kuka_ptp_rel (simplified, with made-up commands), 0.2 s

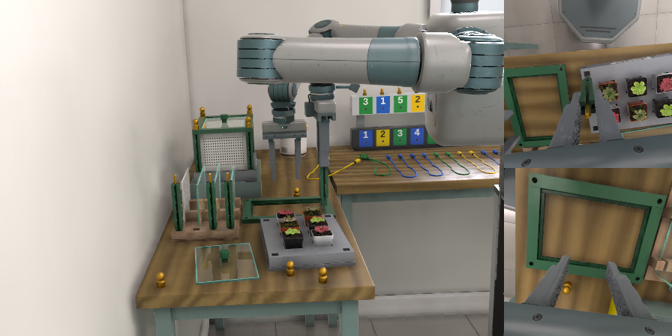R joints 98 46 -118 119 -96 68 -25, 513 -242 100, 0 0 -100, 99 14 0, 60. L joints 94 7 -96 122 -90 83 -53, 393 -58 190, 0 0 -100, -20 98 0, 20. Torso joints 778. Base. Camera 334 1522 586, 15 -96 -25, -99 -14 -5

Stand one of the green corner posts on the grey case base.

L: PTP_REL {A1 -0.35, A2 -0.24, A3 -0.34, A4 0.13, A5 -0.52, A6 -0.14, A7 0.41}
L: GRIP(0.0)
